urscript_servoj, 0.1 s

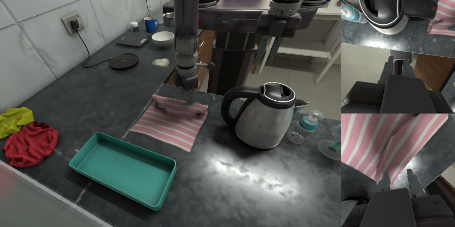R joints 5 47 19 116 -1 -3 53, 361 -213 65, 1 0 -100, -84 -55 -1, 44. L joints -32 -6 51 104 -3 27 21, 320 32 229, 7 -2 -100, -24 -97 0, 24. Torso joints 848. Base. Camera 847 -145 508, -65 -19 -74, -21 98 -7
servoj([0.0826, 0.8286, 0.3297, 2.0286, -0.0246, -0.0584, 0.9304]) # right
rq_move(137) # right
servoj([-0.5611, -0.1094, 0.8977, 1.8107, -0.0479, 0.4788, 0.3591]) # left
rq_move(191) # left
set_torso([0.848])
set_base([0.000, 0.000, 0.0000])

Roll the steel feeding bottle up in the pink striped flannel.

servoj([0.0958, 0.9197, 0.2360, 1.9507, 0.0051, 0.0339, 0.8890]) # right
servoj([-0.5610, -0.1242, 0.9437, 1.7777, -0.0476, 0.4811, 0.3587]) # left
set_torso([0.852])
set_base([0.000, 0.000, -0.0002])
